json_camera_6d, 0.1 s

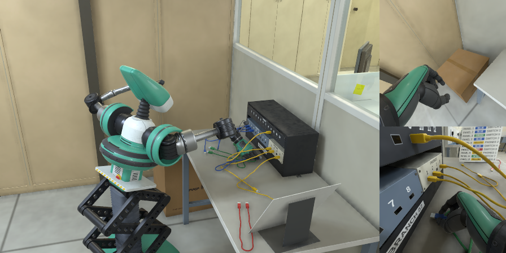R 386 177 2051, 61 66 43, 24 36 -90, 2, tips 15 34 124, 18 57 126, 7 45 63, -10 41 57, -21 41 51. L -204 -135 2289, 22 90 38, -10 40 -91, 14, tips 15 -27 124, 15 -68 126, 6 -43 74, -10 -40 66, -21 -39 59. Base. Camera 1776, 0 -91 -41
{"right": {"position": [0.386, 0.177, 2.051], "rotation": [0.754, -0.653, -0.065, 0.238, 0.364, -0.901], "gripper": 0.002, "thumb": [0.015, 0.034, 0.124], "index": [0.018, 0.057, 0.126], "middle": [0.007, 0.045, 0.063], "ring": [-0.010, 0.041, 0.057], "little": [-0.021, 0.041, 0.051]}, "left": {"position": [-0.204, -0.135, 2.289], "rotation": [0.971, -0.159, -0.178, -0.100, 0.405, -0.909], "gripper": 0.014, "thumb": [0.015, -0.027, 0.124], "index": [0.015, -0.068, 0.126], "middle": [0.006, -0.043, 0.074], "ring": [-0.010, -0.040, 0.066], "little": [-0.021, -0.039, 0.059]}, "base": [0.000, 0.000, 0.000]}

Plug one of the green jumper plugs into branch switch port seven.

{"right": {"position": [0.377, 0.162, 2.044], "rotation": [0.772, -0.628, -0.099, 0.191, 0.378, -0.906], "gripper": 0.000, "thumb": [0.017, 0.046, 0.120], "index": [0.018, 0.044, 0.120], "middle": [0.007, 0.045, 0.063], "ring": [-0.011, 0.042, 0.057], "little": [-0.021, 0.041, 0.051]}, "left": {"position": [-0.204, -0.135, 2.289], "rotation": [0.971, -0.160, -0.178, -0.100, 0.405, -0.909], "gripper": 0.014, "thumb": [0.015, -0.026, 0.124], "index": [0.015, -0.068, 0.126], "middle": [0.006, -0.043, 0.074], "ring": [-0.010, -0.040, 0.066], "little": [-0.021, -0.039, 0.059]}, "base": [0.000, 0.000, 0.000]}
